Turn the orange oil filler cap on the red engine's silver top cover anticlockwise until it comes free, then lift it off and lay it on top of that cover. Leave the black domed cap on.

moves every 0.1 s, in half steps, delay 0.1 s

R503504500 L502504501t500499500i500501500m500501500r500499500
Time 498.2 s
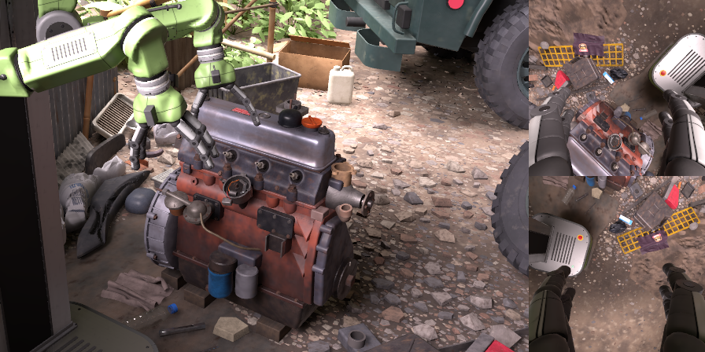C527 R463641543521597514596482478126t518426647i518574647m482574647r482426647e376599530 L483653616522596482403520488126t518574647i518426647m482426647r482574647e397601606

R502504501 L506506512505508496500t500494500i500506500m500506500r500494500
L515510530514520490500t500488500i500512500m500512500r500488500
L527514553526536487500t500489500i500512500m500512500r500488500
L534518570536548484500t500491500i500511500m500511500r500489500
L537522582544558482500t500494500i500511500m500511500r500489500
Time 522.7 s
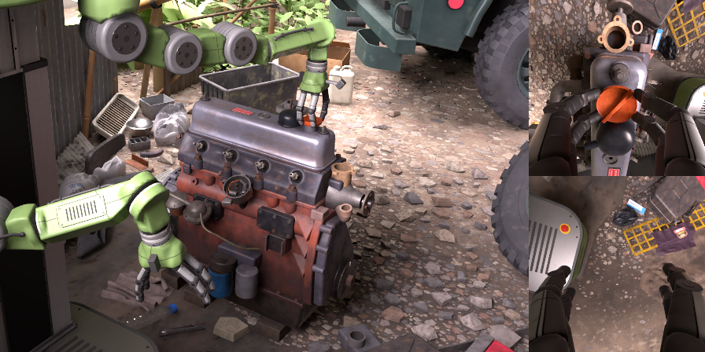C527 R463718543521597514596482478126t518426647i518574647m482574647r482426647e376676530 L543687716500600500462500407044t519529646i518469646m482470646r482529646e485619667

L503496502
L503492502
L506494502500500500500
L504502501
hold
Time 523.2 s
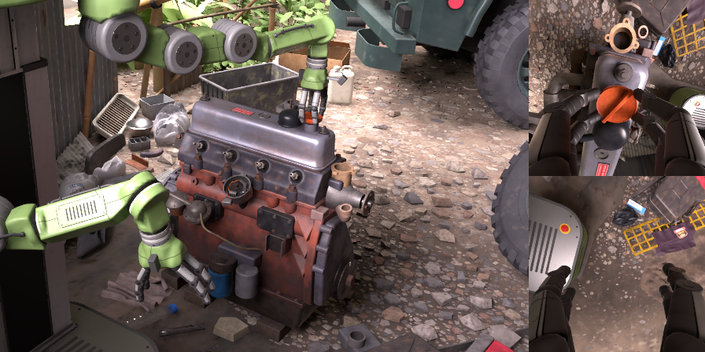C527 R463718543521597514596482478126t518426647i518574647m482574647r482426647e376676530 L543685717500600500466500406044t519529646i518470646m482470646r482529646e485619667

hold
L503488502
L499470504
L485460514
L464458526
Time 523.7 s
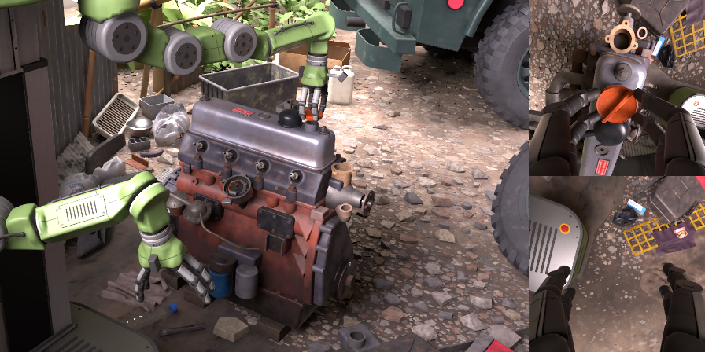C527 R463718543521597514596482478126t518426647i518574647m482574647r482426647e376676530 L542681717500600500466500406044t519529646i518470646m482470646r482529646e485618667

L438470540e458510515
L417486552e449520520
Re503504500 L411500557e448522522
L410508559e448520525
L409516556e448520525
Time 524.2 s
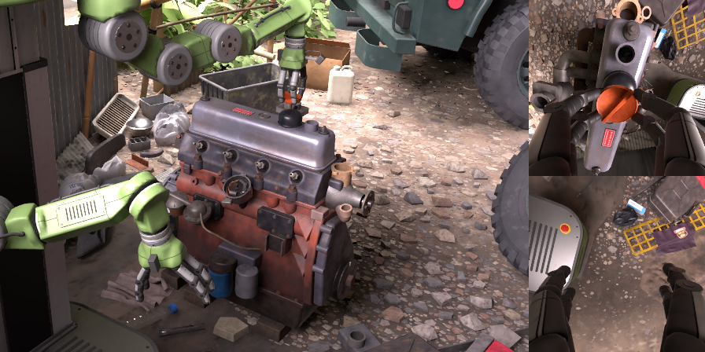C527 R463718543521597514596482478126t518426647i518574647m482574647r482426647e376676530 L522674729501600500466500406044t519529646i518470646m482470646r482529646e471623672

L409520556e448516522
L413528554e450518523
Re497500500 L417538552e456524525
L434548542
L455554529
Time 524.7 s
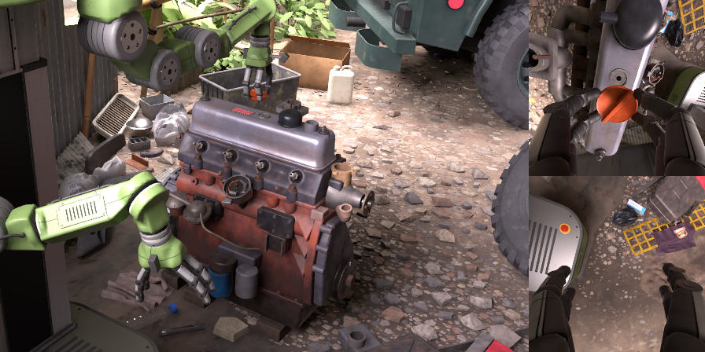C527 R463719543521597514596482478126t518426647i518574647m482574647r482426647e376676530 L498680744501600500466500406044t519529646i518470646m482470646r482529646e460629678

L477554516
L493544507
L500532503
L503522502
hold
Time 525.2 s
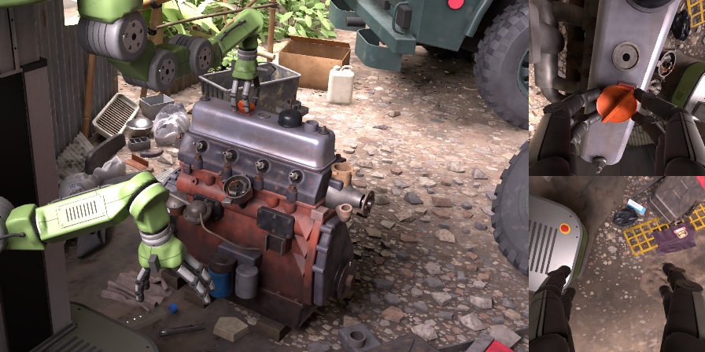C527 R463719543521597514596482478126t518426647i518574647m482574647r482426647e376676530 L493691746500600500466500406044t519529646i518470646m482470646r482529646e458634679

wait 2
Li501527491m501526491r501475492
hold
L500504500i501527491m501526491r501475492
Li501527491m501526491r501475492
Li501527491m501526491r501475492
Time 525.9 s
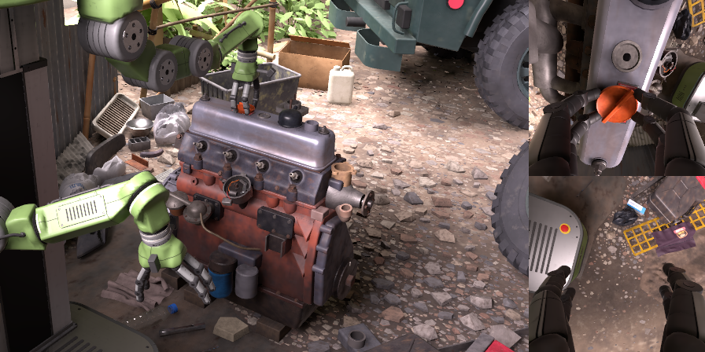C527 R463718543521597514596482478126t518426647i518574647m482574647r482426647e376676530 L493692746500600500466500406044t519530646i518470646m482470646r482529646e458634679

Li501527491m501526491r501475492
Li501527491m501526491r501475492
Lt499486496i501520494m501520494r501481495
Lt500495499i500507499m500507499r500493499
Lt500501500i500499500m500499500r500501500
Lt500501500i500499500m500499500r500501500
Lt500501500i500499500m500499500r500501500
Lt500502500i500498500m500498500r500502500
Lt500503500i500498500m500497500r500502500
Li500498500r500502500
Lt500502500i500498500m500498500r500502500
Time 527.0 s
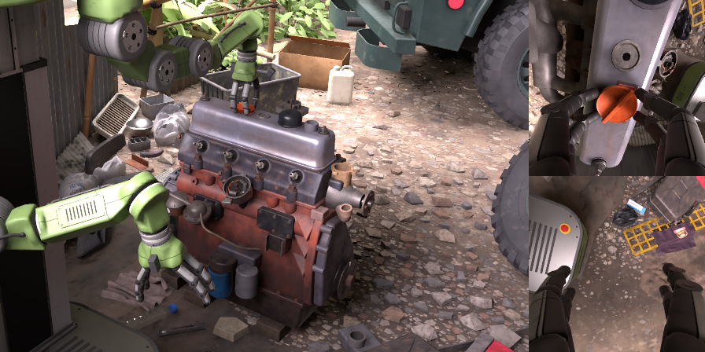C527 R463718543521597514596482478126t518426647i518574647m482574647r482426647e376676530 L493692746500600500466500406052t519534647i518466647m482466646r482533646e458634679

L502498501t500507500i500493500m500493500r500508500
L502490501t499512500i500487500m500488500r500513500
L503478502t499516500i500483500m500483500r500517500
L503466500502500501500t499517500i500482500m500482500r500518500
L503464500511500495500t500512500
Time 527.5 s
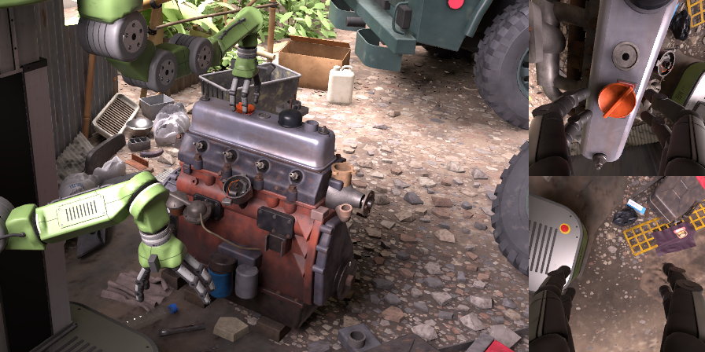C527 R463718543521597514596482478126t518426647i518574647m482574647r482426647e376676530 L493686746500600501466501406087t518552647i518448647m482449647r482551647e458632679

L500472497520500489500
L496470492528500485500
L495464487534500482500
L492464480537500482500
L490466476538500480500
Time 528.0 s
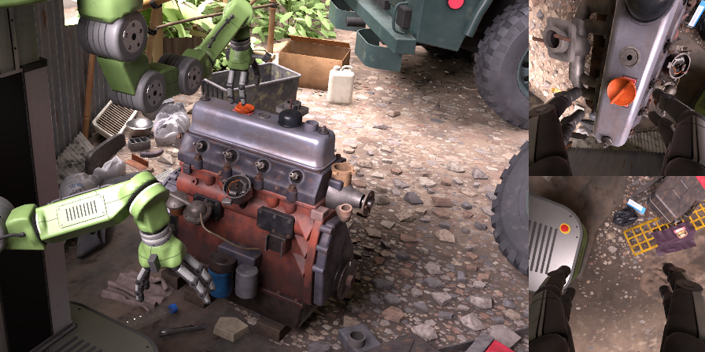C527 R463718543521597514596482478126t518426647i518574647m482574647r482426647e376676530 L492676744515595528469531410100t519558647i518442647m482442647r482557647e450647664

L488470472538500480500
L486474468538500480500
L482476463538500480500
L480480459538500480500
L479486456535500481500
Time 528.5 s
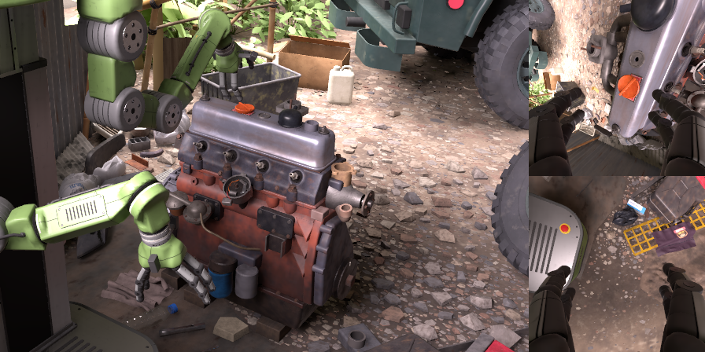C527 R463718543521597514596482478126t518426647i518574647m482574647r482426647e376676530 L487666735531574559478566428100t519558647i518442647m482442647r482557647e438664643

L480490459530500485500
L484494467524500487500
L490498476519500491500
L496502488
hold
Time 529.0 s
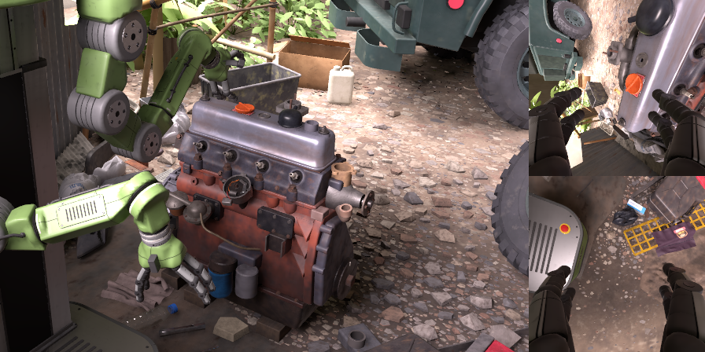C527 R463718543521597514596482478126t518426647i518574647m482574647r482426647e376676530 L483663727538557572486581443100t519558647i518442647m482442647r482557647e430672627

L503504502500500500500
hold
hold
hold
hold
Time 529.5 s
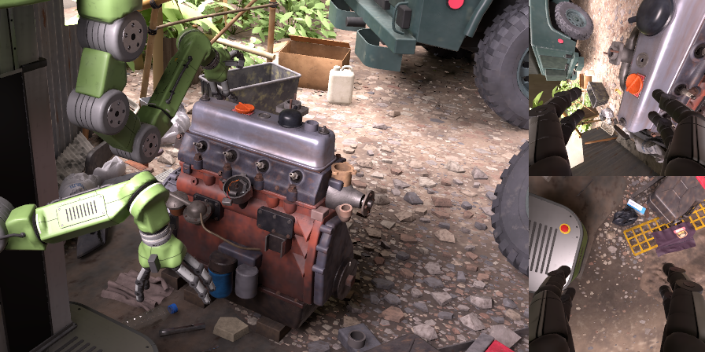C527 R463718543521597514596482478126t518426647i518574647m482574647r482426647e376676530 L483663728538557572486581443100t519558647i518442647m482442647r482557647e430672627

hold
hold
hold
hold
hold
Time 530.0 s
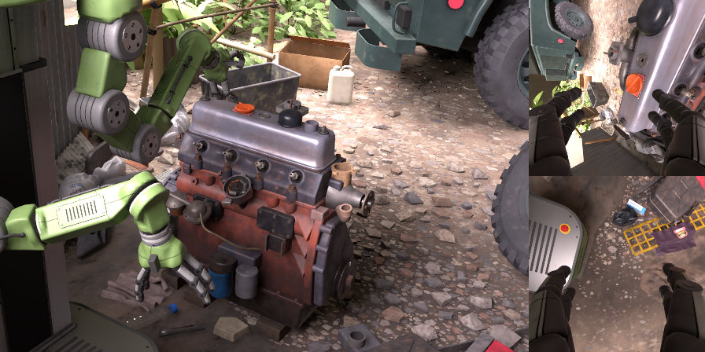C527 R463718543521597514596482478126t518426647i518574647m482574647r482426647e376676530 L483663728538557572486581443100t519558647i518442647m482442647r482557647e430672627

done
